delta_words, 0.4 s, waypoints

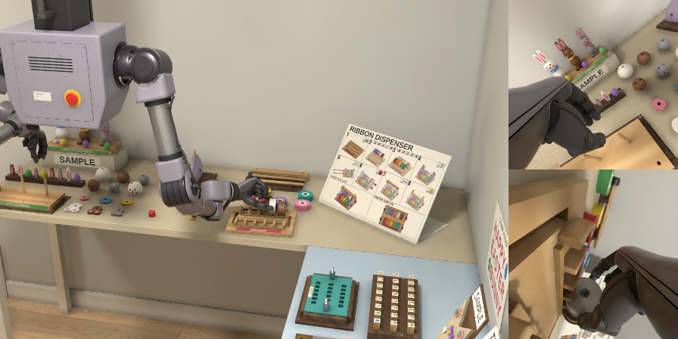R 59 992 1983, 92 36 -17, 20 -6 98, 31, tips 14 15 124, 23 76 126, 5 44 63, -12 42 56, -28 40 51. L -758 874 2105, 0 100 0, -21 0 -98, 20, tips 15 -30 125, 22 -65 126, 5 -64 125, -11 -40 67, -27 -37 59. Base. Camera 1849, 0 40 92, 100 0 0

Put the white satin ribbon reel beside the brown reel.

R down 1 near 1 tipaway 0 close 15t506534491i497466489m500500500r500500500l500500500 L right 0 tipaway 0 close 1t500500500i500501500m500500500r500499500l500500500 B500500500
